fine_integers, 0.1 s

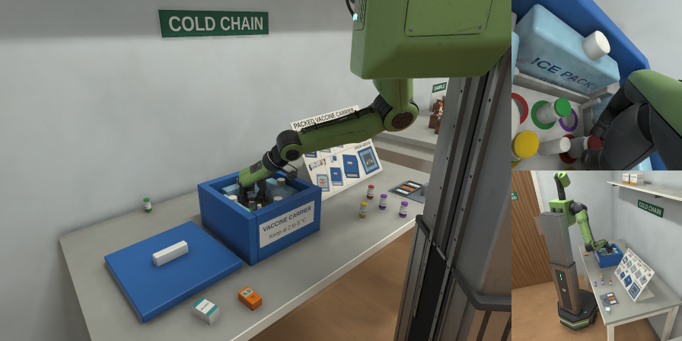R 348 -333 89, 9 -34 -93, 98 17 3, 8, tips 15 30 124, 16 60 126, 7 45 62, -10 43 56. Base. Camera 231 529 548, 11 -92 -39, -99 -10 -4
34768,-33282,8937,18241,21628,-3019,786,1509,2969,12416,1552,6016,12580,669,4493,6235,-986,4293,5565,0,0,0

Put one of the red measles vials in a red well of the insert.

34801,-33203,8224,18200,21667,-2993,0,1608,4156,12083,1694,4836,12226,665,4495,6226,-984,4297,5558,-1,0,4
